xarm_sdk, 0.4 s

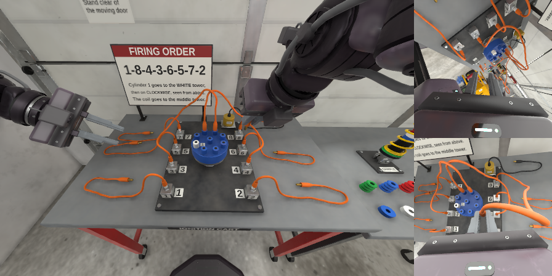R 411 -105 244, 53 14 -84, 9 -99 -11, 13. L 384 222 219, 10 -81 -57, 77 -30 56, 24. Base. Head 0 43. Camera 136 1 442, 73 0 -68, 0 -100 0
right.set_servo_cartesian([410.9, -104.6, 244.5, -172.8, -32.4, 1.4])
right.set_gripper_position(99)
left.set_servo_cartesian([383.5, 221.8, 218.8, 135.5, 36.5, 38.4])
left.set_gripper_position(184)
base.move(0.0, 0.0, 0.0)
head.move(0.0, 43.1)

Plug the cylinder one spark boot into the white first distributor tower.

right.set_servo_cartesian([375.7, -4.9, 218.6, -180.0, -33.8, 9.3])
right.set_gripper_position(0)
left.set_servo_cartesian([389.0, 284.7, 156.0, 166.0, 55.0, 79.2])
base.move(-0.1, 0.1, 0.0)
head.move(-0.1, 43.1)
